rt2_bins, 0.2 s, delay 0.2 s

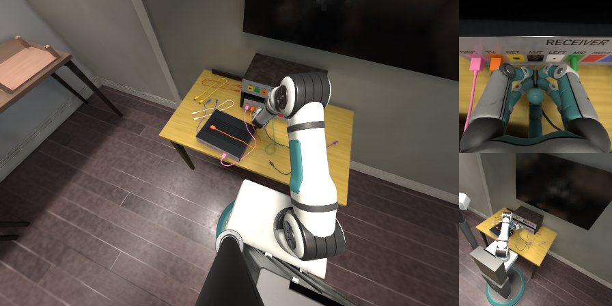R 686 252 818, 72 3 -70, -54 -61 -58, 20, tips 0 -22 147, 21 -7 146, 8 6 144, 12 -17 93, -10 -5 145. Base. Camera 0 212 1637, 39 16 -91, 37 -93 0

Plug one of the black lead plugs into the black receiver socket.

0 128 128 128 128 128 128 229 128 128 128 128 128 128 128 128 128 128 128 128 128 128 128 128 128 128
